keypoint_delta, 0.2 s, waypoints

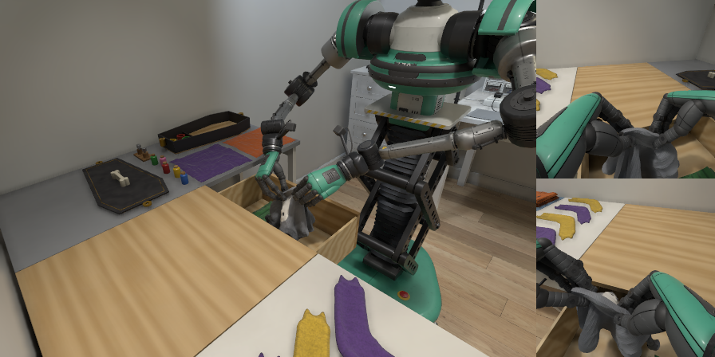R 20 512 785, 45 82 -34, -72 10 -69, 0, tips 17 36 126, 22 52 126, 3 51 126, -12 49 122, -28 49 109. L 63 477 741, -56 74 36, 70 19 69, 3, tips 15 -36 126, 21 -53 127, 4 -53 126, -12 -47 122, -27 -48 110. Base. Camera 1330, -2 50 87, 100 5 0

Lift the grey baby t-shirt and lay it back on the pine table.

R499501501500501500500501500t498508498i499493497m500498499r500500500l500501500 L501499498496498498503500504t502473489i499516494m501508496r500500500l500500500
